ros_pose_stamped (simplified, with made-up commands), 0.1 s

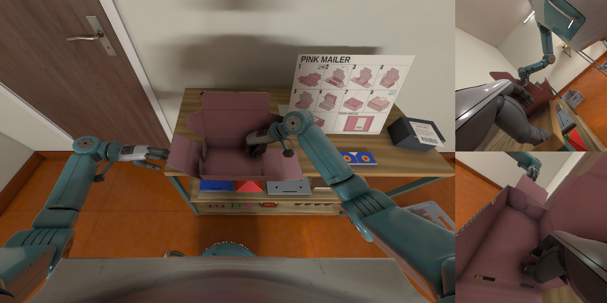R 494 -102 777, -8 0 -100, 39 92 -3, 0, tips 16 38 124, 20 51 124, 2 47 123. L 437 231 804, 3 -62 -79, -5 78 -62, 59, tips 15 -10 124, 21 -84 125, 4 -83 125. Base. Head 0 56. Camera 158 0 1300, 56 0 -83, 0 -100 0
right_pose: {position: {x: 0.4942, y: -0.1020, z: 0.7770}, orientation: {x: -0.200, y: -0.979, z: 0.008, w: 0.039}}
right_gripper: {position: 0.0000}
right_thumb: {thumb_x: 0.0159, thumb_y: 0.0384, thumb_z: 0.1236}
right_index: {index_x: 0.0200, index_y: 0.0511, index_z: 0.1236}
right_middle: {middle_x: 0.0025, middle_y: 0.0473, middle_z: 0.1232}
left_pose: {position: {x: 0.4368, y: 0.2313, z: 0.8037}, orientation: {x: -0.027, y: 0.944, z: -0.328, w: 0.009}}
left_gripper: {position: 0.0586}
left_thumb: {thumb_x: 0.0150, thumb_y: -0.0099, thumb_z: 0.1245}
left_index: {index_x: 0.0211, index_y: -0.0836, index_z: 0.1251}
left_middle: {middle_x: 0.0037, middle_y: -0.0834, middle_z: 0.1248}
base: {forward: 0.0000, left: 0.0000, turn_left: 0.000}
head: {pan: 0.001, tilt: 0.979}

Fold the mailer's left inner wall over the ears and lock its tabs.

right_pose: {position: {x: 0.4925, y: -0.1010, z: 0.7680}, orientation: {x: -0.200, y: -0.978, z: 0.012, w: 0.060}}
right_thumb: {thumb_x: 0.0192, thumb_y: 0.0686, thumb_z: 0.1086}
right_index: {index_x: 0.0195, index_y: 0.0332, index_z: 0.1143}
right_middle: {middle_x: 0.0045, middle_y: 0.0394, middle_z: 0.1188}
left_pose: {position: {x: 0.4436, y: 0.2228, z: 0.8101}, orientation: {x: -0.025, y: 0.937, z: -0.348, w: 0.003}}
left_gripper: {position: 0.0592}
left_thumb: {thumb_x: 0.0151, thumb_y: -0.0103, thumb_z: 0.1245}
left_index: {index_x: 0.0220, index_y: -0.0843, index_z: 0.1248}
left_middle: {middle_x: 0.0043, middle_y: -0.0842, middle_z: 0.1251}
base: {forward: 0.0001, left: -0.0001, turn_left: 0.000}
head: {pan: 0.002, tilt: 0.977}
